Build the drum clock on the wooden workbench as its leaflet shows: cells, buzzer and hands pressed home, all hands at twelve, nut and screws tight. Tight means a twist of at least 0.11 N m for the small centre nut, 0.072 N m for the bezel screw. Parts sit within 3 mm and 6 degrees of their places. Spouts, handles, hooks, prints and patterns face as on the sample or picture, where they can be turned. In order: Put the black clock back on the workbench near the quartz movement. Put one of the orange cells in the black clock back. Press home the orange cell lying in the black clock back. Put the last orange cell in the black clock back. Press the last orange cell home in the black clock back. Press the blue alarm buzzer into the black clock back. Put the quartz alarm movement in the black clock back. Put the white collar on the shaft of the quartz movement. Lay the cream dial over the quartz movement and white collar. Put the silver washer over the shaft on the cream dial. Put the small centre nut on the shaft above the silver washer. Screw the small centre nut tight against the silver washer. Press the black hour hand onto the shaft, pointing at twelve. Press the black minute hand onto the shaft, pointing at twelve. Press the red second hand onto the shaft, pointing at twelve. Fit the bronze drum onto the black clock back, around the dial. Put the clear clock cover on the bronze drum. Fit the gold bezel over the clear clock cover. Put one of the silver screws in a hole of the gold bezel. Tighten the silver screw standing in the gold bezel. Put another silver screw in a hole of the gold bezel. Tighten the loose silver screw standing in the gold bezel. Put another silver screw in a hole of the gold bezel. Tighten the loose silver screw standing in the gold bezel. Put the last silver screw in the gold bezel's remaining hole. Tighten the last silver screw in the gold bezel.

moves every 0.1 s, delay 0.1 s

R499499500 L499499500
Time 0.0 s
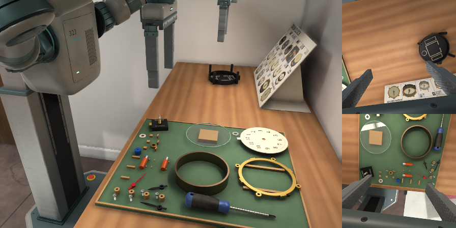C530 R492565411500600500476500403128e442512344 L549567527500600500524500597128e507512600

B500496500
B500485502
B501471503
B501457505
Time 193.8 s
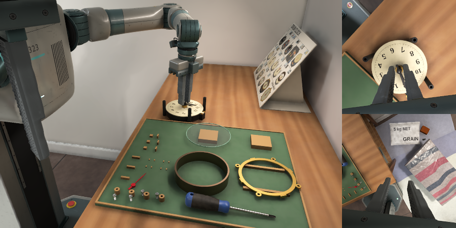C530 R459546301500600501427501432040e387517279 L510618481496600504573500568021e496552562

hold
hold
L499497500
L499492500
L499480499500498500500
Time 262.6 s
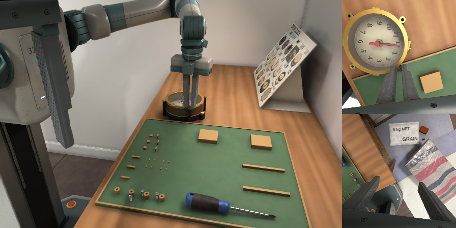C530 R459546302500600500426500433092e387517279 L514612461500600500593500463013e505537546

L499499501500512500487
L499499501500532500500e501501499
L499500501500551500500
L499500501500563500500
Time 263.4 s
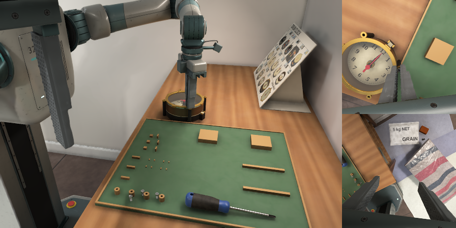C530 R459546302500600500426500433092e387517279 L514612461499600500525500403008e505538546

L499500501499569500500
L499500501499569500500
L499500501499568500500
L499500501499568500500e500503500
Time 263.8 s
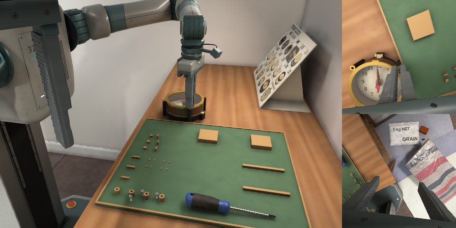C530 R459546302500600500426500433092e387517279 L514612461499600500450499413008e505539546

L499500501499568500500
L499500501499569500500
L499500501500569499500
L499500501500569499500e501504500
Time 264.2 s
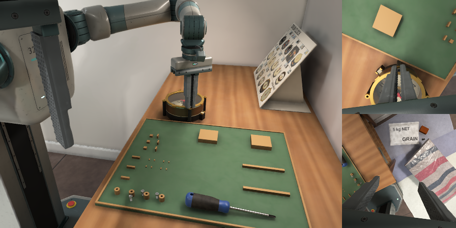C530 R459546302500600500426500433092e387517279 L514612461499600500404499472008e505541546

L499500501499569500500
L499500501499569500500
L499500501500568500500e501503499
L499500501500568500500
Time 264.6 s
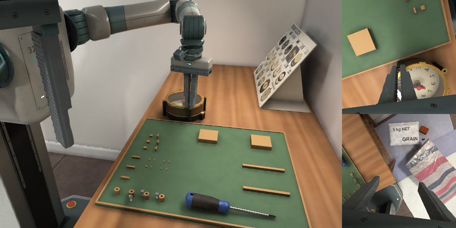C530 R459546302500600500426500433092e387517279 L514612461500600499412500548008e505542546

L499500501500568500500
L499500501500569500500
L499500501499569500500e500503500
L499500501499569500500
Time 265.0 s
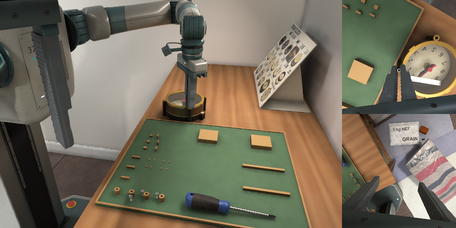C530 R459546302500600500426500433092e387517279 L514612461499600500470500595008e506543546

L499500501499568500500
L499500501499568500500
L499500501499569500500e501504498
L499500501499569499500
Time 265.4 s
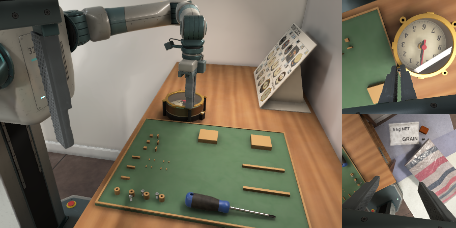C530 R459546302500600500426500433092e387517279 L514612461499600500545501589008e506544546

L499500501500557499500
L499500501500536499500
L499500501500517500500
hold
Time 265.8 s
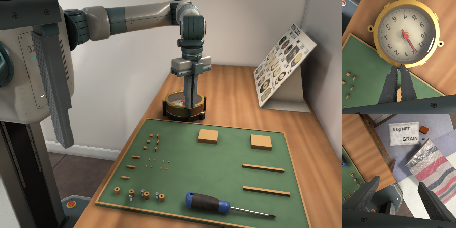C530 R459546302500600500426500433092e387517279 L514612461500600500587500550008e506545546

hold
hold
L499500501500478500510
L499500501500455500505e500496499
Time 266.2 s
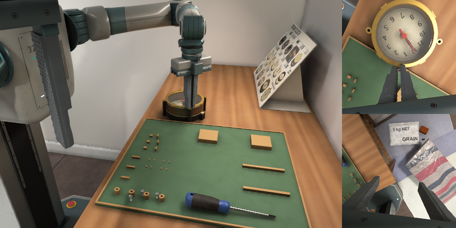C530 R459546302500600500426500433092e387517279 L514612461500600500588500548008e506545546

L499500501500437500500
L500499501500430500500
L499499501500428501500
L499499501500428501500e500496499
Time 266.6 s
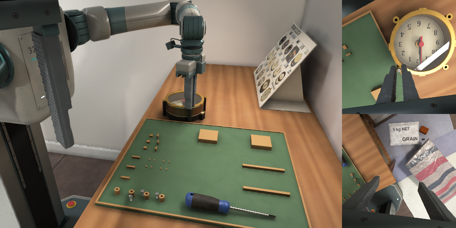C530 R459546302500600500426500433092e387517279 L514612461500600500539500592013e506544546

L499499501500428500500
L500499501500428500500
L499499500500428500500
L499499501500427500500e500496499
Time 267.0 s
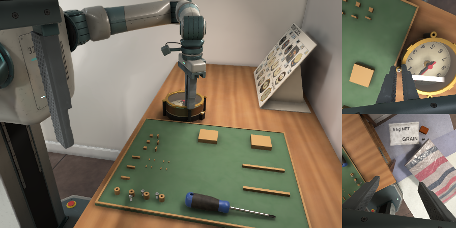C530 R459546302500600500426500433092e387517279 L514612461500600500460500592013e506543546

L499499501500427500500
L500499501500427500500
L499500501500428500500e500496499
L500500501500428500500
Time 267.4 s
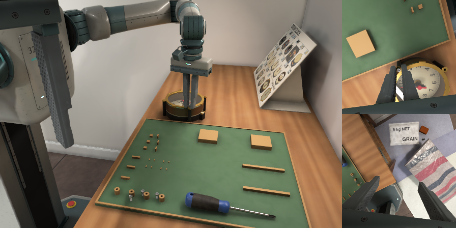C530 R459546302500600500426500433092e387517279 L514612461500600500406500533013e506542546

L499499501500428500500
L499499501500428500500
L499499501500428500500e500496499
L499499501500427500500
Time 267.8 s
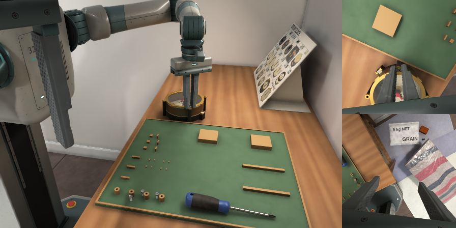C530 R459546302500600500426500433092e387517279 L514612461500600500411500454013e505541546

L499499501500427500500
L499500501500427501500e500495498
L500500501500428501500
L500499501500428500500
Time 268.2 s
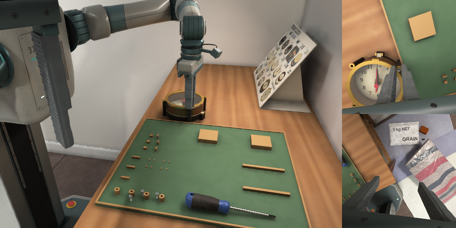C530 R459546302500600500426500433092e387517279 L514612461499600500473499404013e505540546

L499499501501428500500
L499499501501428500500e500494499
L499500501501428500500
L499499501500431500500
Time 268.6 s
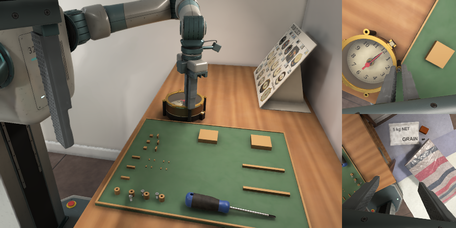C530 R459546302500600500426500433092e387517279 L514612461500600500551500414013e505538546

L499499501500450500500
L499499501500472500500
hold
hold
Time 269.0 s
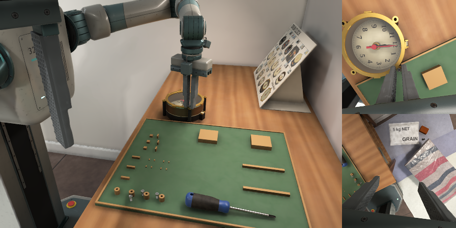C530 R459546302500600500426500433092e387517280 L514612461500600500587500451013e505537546

hold
hold
L499499501500523500487
L499500501499546500500e500502501
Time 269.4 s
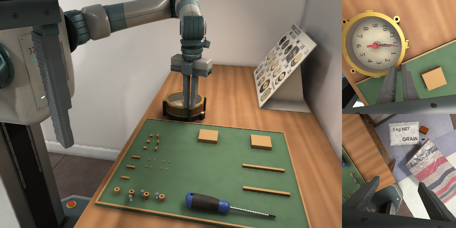C530 R459546302500600500426500433092e387517280 L514612461500600500588500452013e505537546

L499500501499564500500
L500499501499570500500
L500499501500572500500
L500499501500573499500e501503500
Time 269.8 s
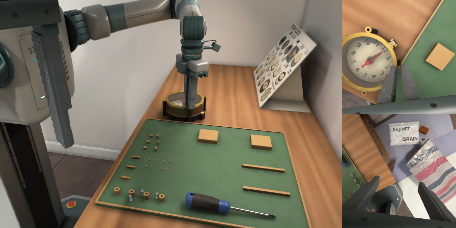C530 R459546302500600500426500433092e387517279 L514612461499600500538500407008e505538546

L499499501499573499500
L499499501499573500500
L499499501499573500500
L499499501499573500500e500505501
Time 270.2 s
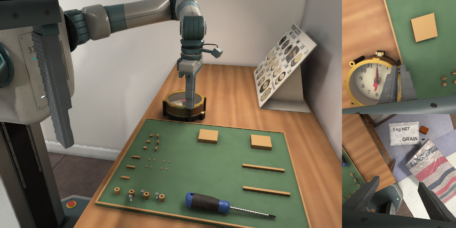C530 R459546302500600500426500433092e387517279 L514612461499600500449500414008e505540546

L499499501499574500500
L499499501499574500500
L499499500499573500500e501504499
L499499500499573500500
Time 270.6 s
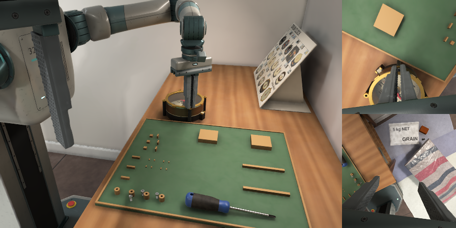C530 R459546302500600500426500433092e387517280 L514612461499600500402499480008e505541546

L499499500499573500500
L499499500499573500500e501503498
L499499500499573500500
L499499501499574500500
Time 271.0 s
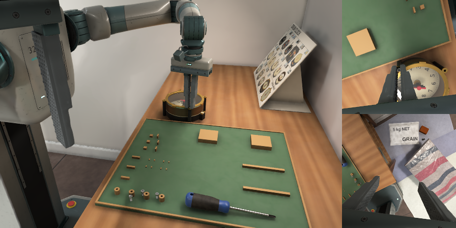C530 R459546302500600500426500433092e387517279 L514612461499600500413499549008e506542546

L499499501499574500500
L499499501499574500500e500503501
L499499501499573499500
L499499501499573499500
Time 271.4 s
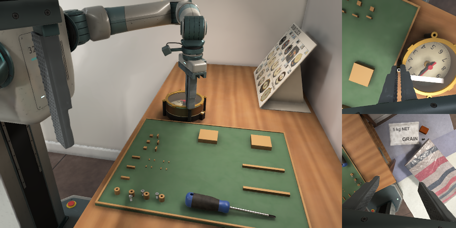C530 R459546302500600500426500433092e387517279 L514612461499600500477500597008e506544546

L499499501499573499500
L499499501500573500500e501502499
L499500501500573500500
L499500501500570500500
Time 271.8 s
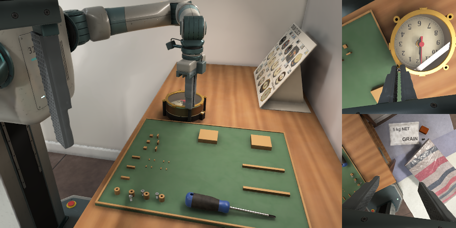C530 R459546302500600500426500433092e387517279 L514612461499600499556501583008e506545546

L499499501500551500500
hold
hold
hold
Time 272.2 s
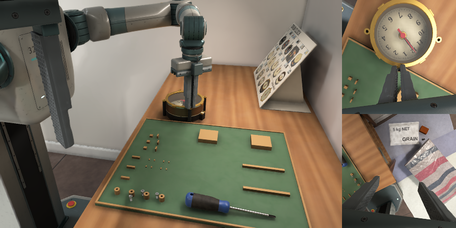C530 R459546302500600500426500433092e387517279 L514612461499600500590501543008e506545546

hold
hold
L499499501500478500510
L499499501500456500505e500497500
L499499501500438500500
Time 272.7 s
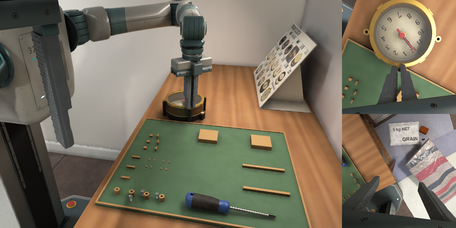C530 R459546302500600500426500433092e387517279 L514612461499600500589501546018e506546546

L499500501500432500500
L499500501500429500500e500497499
L499500501500429500500
L499499501500429500500
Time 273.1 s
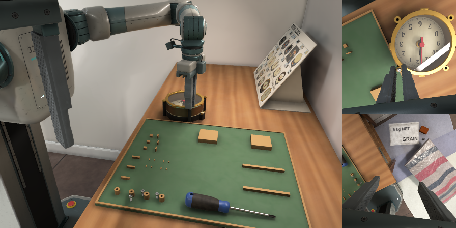C530 R459546302500600500426500433092e387517279 L514612461500600500537500593013e506545546

L499499501500429500500e500496499
L499499501500429500500
L499499501500429500500
L499499501500429501500e500496499
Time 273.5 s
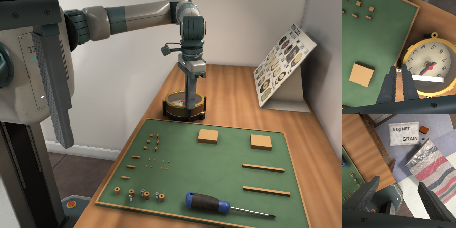C530 R459546302500600500426500433092e387517279 L514612461500600500459500591013e506543546

L499499501500428501500
L500499501500428500500
L500499501500429500500
L500499501500429500500e500496498
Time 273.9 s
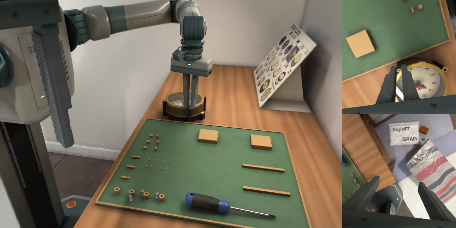C530 R459546302500600500426500433092e387517279 L514612461499600500406499533013e506542546

L499499501500429500500
L499499501501429500500
L499499501500429500500e500496498
L499499501500429500500
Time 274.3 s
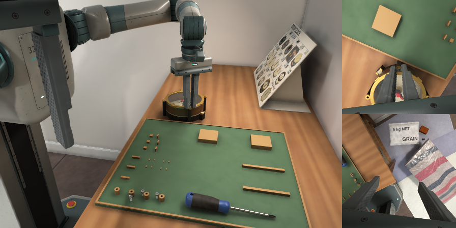C530 R459546302500600500426500433092e387517279 L514612461500600500410499456013e505541546

L499500501500428500500
L499499501500428500500e500496499
L499499501500429500500
L500499501500429500500
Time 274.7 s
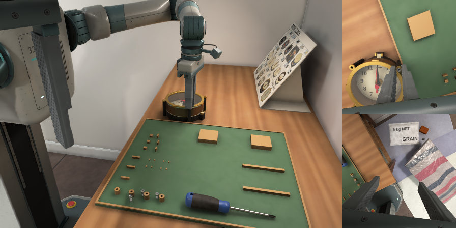C530 R459546302500600500426500433092e387517279 L514612461500600500470499405013e505540546

L499499501500429501500e500495498
L499500501500429501500
L499499501501429501500
L499500501501429500500
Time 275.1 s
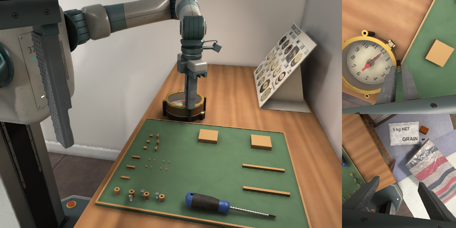C530 R459546302500600500426500433092e387517279 L514612461499600499548500412013e505538546

L500499501501432500500e500494499
L499499501500451500500
L499499501500472500500
hold
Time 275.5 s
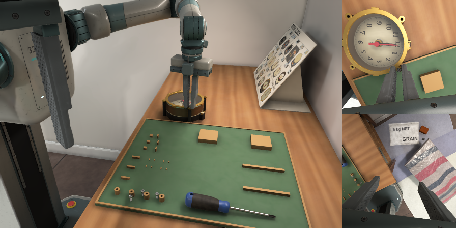C530 R459546302500600500426500433092e387517279 L514612461500600500594500467013e505536546

hold
hold
hold
L499499501500523500487
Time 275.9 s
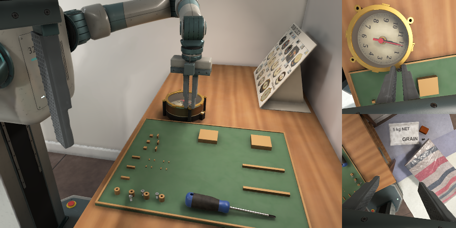C530 R459546302500600500426500433092e387517279 L514612461499600500597500477013e505536546

L499499501500545500500
L499499501499563500500
L499499501499569500500e501505499
L499499501499571500500
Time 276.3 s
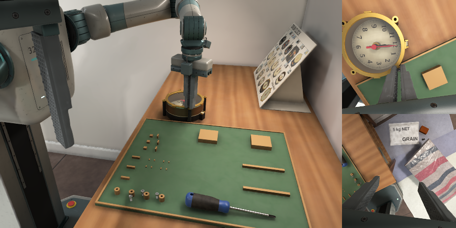C530 R459546302500600500426500433092e387517279 L514612461499600500582500442008e505537546

L499499501499571499500
L499499501499572499500e500504501
L500499501499572500500
L500499501499572500500
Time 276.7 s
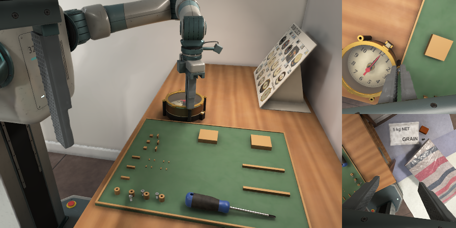C530 R459546302500600500426500433092e387517279 L514612461500600500515500401008e505539546

L500499501499571500500e500504501
L499499501499571500500
L499499501499572499500
L499499501499572499500
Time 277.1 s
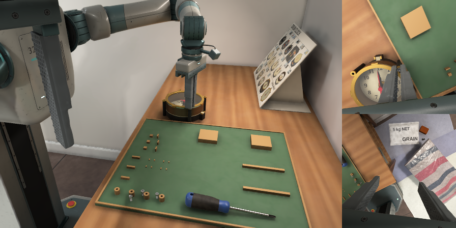C530 R459546302500600500426500433092e387517279 L514612461499600500439499420008e505540546

L499499501499572499500e500503500
L499499501500572500500
L499499500500572500500
L499499500500572500500
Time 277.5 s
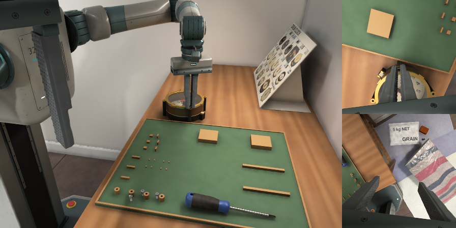C530 R459546302500600500426500433092e387517280 L514612461500600499401500489007e505541546

L499500500500571500500e501502500
L499500501499571500500
L499499501499571500500
L499500501499572500500
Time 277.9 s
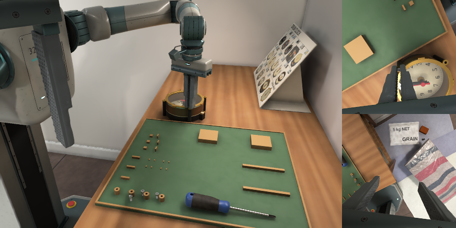C530 R459545302500600500426500433092e387517280 L514612461500600500423500564007e506542546

L499500501500572500500e501504500
L499500501500572500500
L499500501500572500500
L499500501500572500500
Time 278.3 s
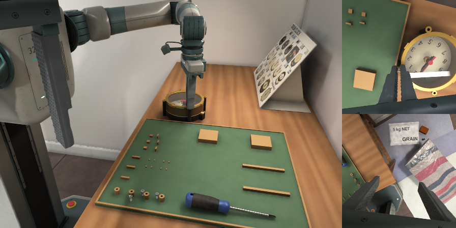C530 R459545302500600500426500433092e387517279 L514612461500600500493500600007e506544546

L499500501499572500500e500503500
L499500501499571500500
L499500501499568500500
L499499501500549499500
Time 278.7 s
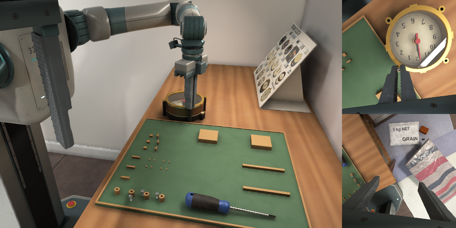C530 R459546302500600500426500433092e387517280 L514612461499600500575501567007e506545546

L499499501500528499500
hold
hold
hold
